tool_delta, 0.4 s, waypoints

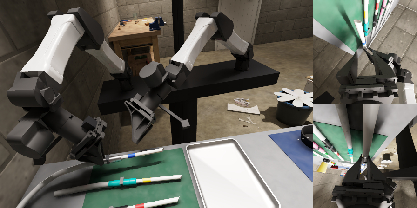R -205 380 313, 59 81 3, -14 7 99, 17. L -98 357 361, -67 42 -61, 8 -77 -63, 44. Camera 430, -6 55 84, 99 11 0

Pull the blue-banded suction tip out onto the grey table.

R486507499500500500496 L498502507500499500500
